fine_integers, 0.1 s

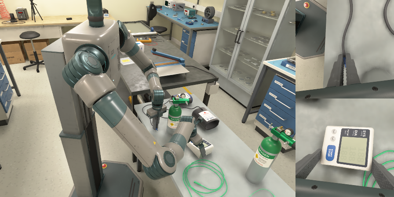R 591 0 32, 35 24 -91, 57 -82 0, 120. L 335 159 13, 0 0 -100, 74 67 0, 7. Base. Camera 358 -835 918, -7 82 -56, 99 11 4
59067,5,3234,-28099,-8842,-6274,11975,33470,15869,1323,-12739,-28686,-53,717,0,0,0

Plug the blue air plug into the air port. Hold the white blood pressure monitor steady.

59098,57,3235,-28112,-8828,-6263,10952,33459,15884,1301,-12737,-28679,-56,0,12,3,1
